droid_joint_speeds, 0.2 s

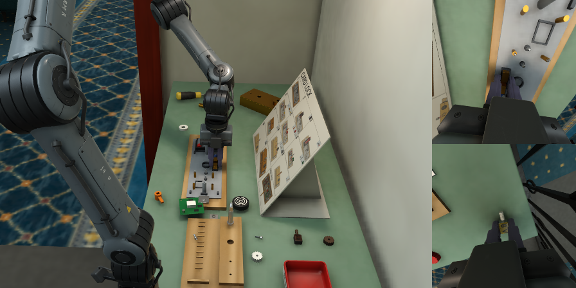R joints 5 64 -73 72 -21 -10 99, 166 -517 17, -1 0 -100, -23 -97 0, 19. L joints 16 17 -62 71 -43 -56 9, 304 74 36, 0 0 -100, -100 0 0, 16. Torso joints 741. Base. Camera 312 -1083 849, -1 84 -54, 100 2 2

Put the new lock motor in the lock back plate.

[-0.01, 0.27, 0.02, 0.53, -0.07, -0.23, -0.01, 0.85, -0.11, 0.11, 0.28, 0.40, -0.39, -0.25, 0.27, 0.83, 0.000, 0.000, 0.000, 0.00]
